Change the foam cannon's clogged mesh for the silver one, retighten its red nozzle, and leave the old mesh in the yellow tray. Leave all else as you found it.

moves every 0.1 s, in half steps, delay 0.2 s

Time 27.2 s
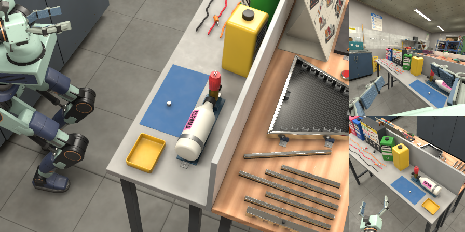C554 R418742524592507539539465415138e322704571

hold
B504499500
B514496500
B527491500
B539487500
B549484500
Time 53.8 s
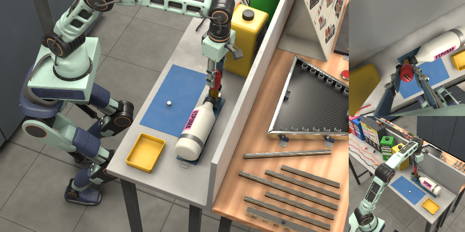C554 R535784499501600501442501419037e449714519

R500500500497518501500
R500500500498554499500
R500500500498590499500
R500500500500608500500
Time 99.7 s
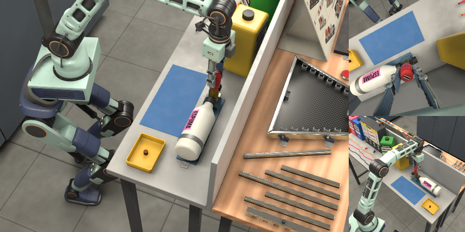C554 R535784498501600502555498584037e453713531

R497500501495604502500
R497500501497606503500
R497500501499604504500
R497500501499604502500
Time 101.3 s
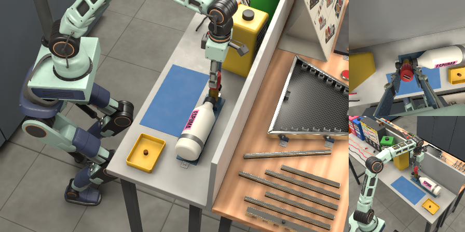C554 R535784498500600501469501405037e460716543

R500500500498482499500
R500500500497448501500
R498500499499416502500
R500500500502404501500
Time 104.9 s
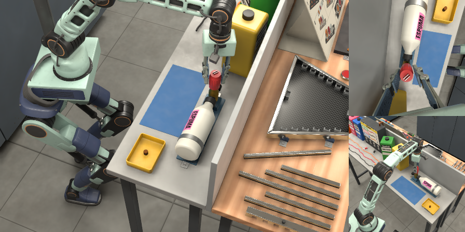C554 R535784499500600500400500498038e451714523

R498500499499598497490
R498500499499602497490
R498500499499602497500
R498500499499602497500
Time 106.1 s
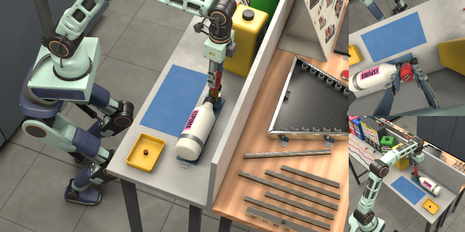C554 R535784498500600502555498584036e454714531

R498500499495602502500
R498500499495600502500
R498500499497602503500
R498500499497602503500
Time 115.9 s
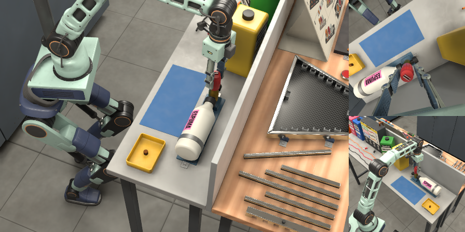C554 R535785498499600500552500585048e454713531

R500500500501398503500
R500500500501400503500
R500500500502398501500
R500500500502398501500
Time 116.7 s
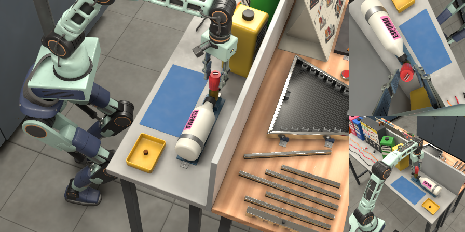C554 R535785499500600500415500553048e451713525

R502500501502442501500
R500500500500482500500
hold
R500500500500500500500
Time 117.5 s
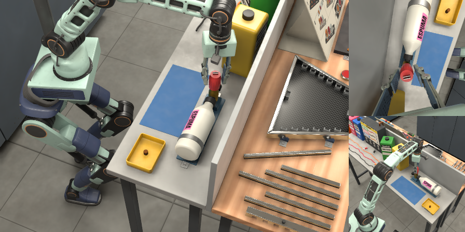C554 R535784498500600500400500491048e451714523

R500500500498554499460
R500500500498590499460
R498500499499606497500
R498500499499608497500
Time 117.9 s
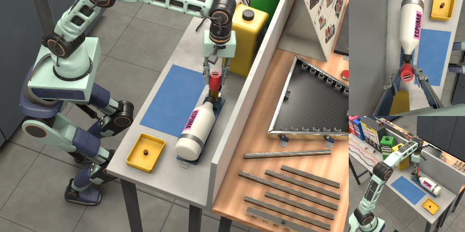C554 R535785499500600500400500503038e451714523

R498500499499608497500
R498500499496608499500
R498500499496606499500
R498500499496608499500
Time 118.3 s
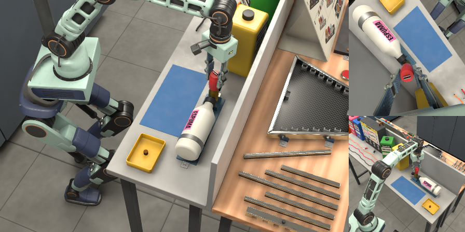C554 R535785498499600501440499580037e452714526

R498500499494608498500
R498500499494608498500
R498500499494608500500
R498500499496610500500
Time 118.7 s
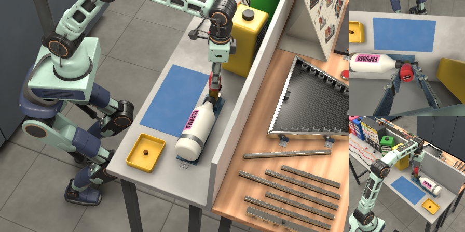C554 R535785498500600502518498598037e453714529

R498500499495608502500
R498500499495608502500
R498500499495608502500
R498500499497606503500
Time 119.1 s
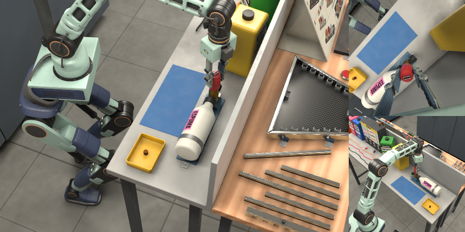C554 R535785498501600502584498554037e454713533

R498500499497608501500
R498500499497608501500
R498500499497608501500
R498500499497604501500
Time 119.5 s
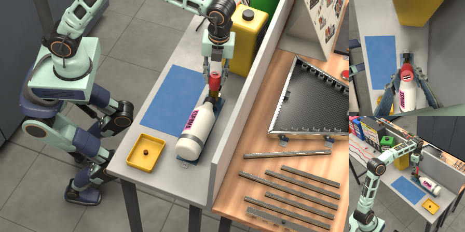C554 R535785498501600501599499485037e455714536

R498500499497594501500
R498500499498578499500
R498500499498566499500
R498500499498552499500
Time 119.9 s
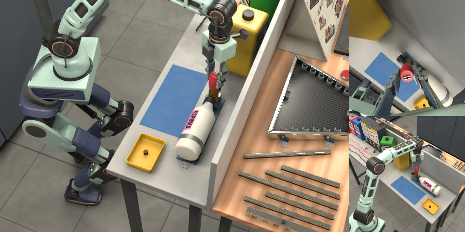C554 R535785498500600501559501419037e457715540

R498500499498532499500
hold
hold
R502500501500506500520
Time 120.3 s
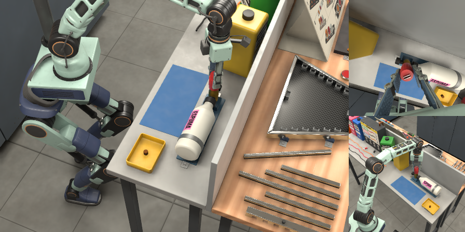C554 R535785498500600500521500402037e458715541

hold
hold
R500500500
R500498500
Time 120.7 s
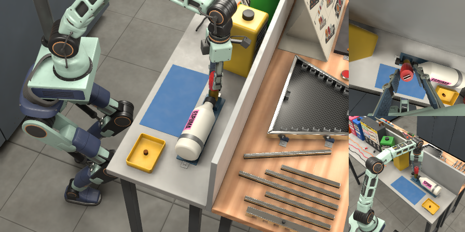C554 R535785498500600500517500402050e458715541

R500484500
R500464500
R497440501
R494424504499500497500
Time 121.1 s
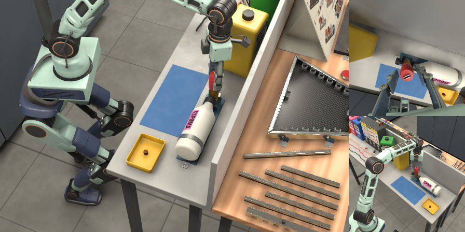C554 R535784498500600500517500401057e458715541

R477426510494500487500
R458444514491500475500
R446456517488500470500
R446468517488500470500
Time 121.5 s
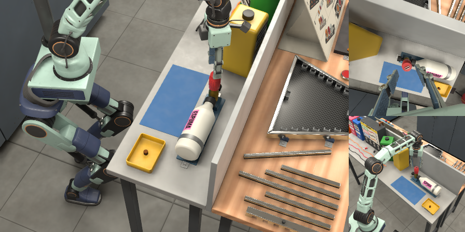C554 R533770499504600498517498401057e453712542

R452474518489498472500
R452474518491498473500
R464482514493500480500
R477488508494500487500
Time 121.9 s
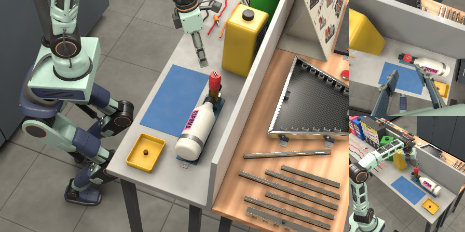C554 R521761503528596489515485402057e421699545

hold
R497498501
hold
hold
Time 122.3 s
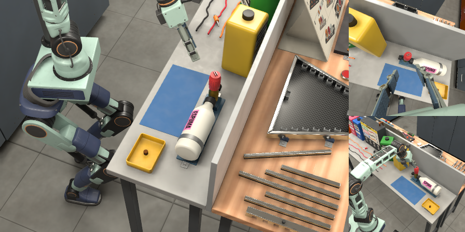C554 R516758505539591485513479403057e405697542

hold
hold
hold
hold
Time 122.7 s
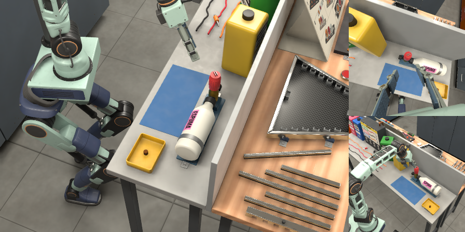C554 R516758505538591486513479403057e406697542

hold
hold
hold
hold
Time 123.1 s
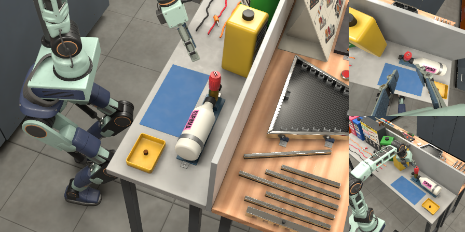C554 R516758505538591486513479403057e406697542

done
